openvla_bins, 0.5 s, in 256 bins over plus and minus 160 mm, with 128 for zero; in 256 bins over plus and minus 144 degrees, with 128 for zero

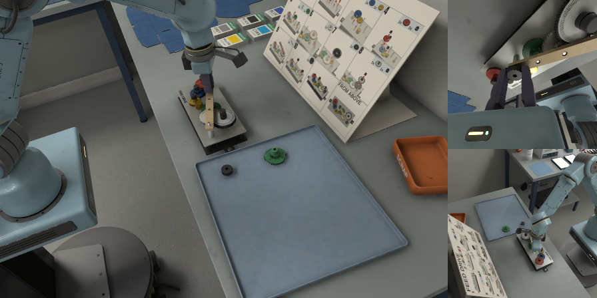R -39 -152 839, 13 66 74, -13 75 -65, 23. Base. Camera 589, -12 -67 -73

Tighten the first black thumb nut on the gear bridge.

122 125 133 135 162 165 49 128 128 128
